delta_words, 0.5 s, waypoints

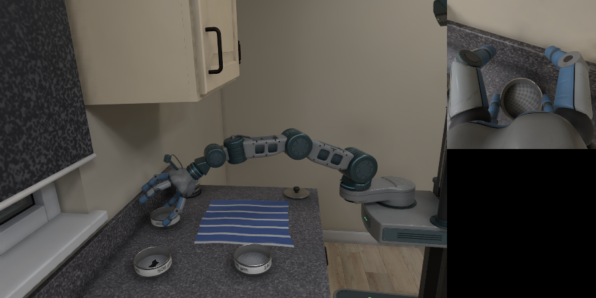R -266 490 1014, -82 56 -13, 28 58 76, 135, tips 0 -73 160, 70 0 161, 0 81 159, -81 0 159. Base. Camera 572, -2 29 96, 100 6 0

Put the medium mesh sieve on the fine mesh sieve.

R right 27 up 48 away 23 cw 4 close 15t500500500i500500500m500489502r510500502
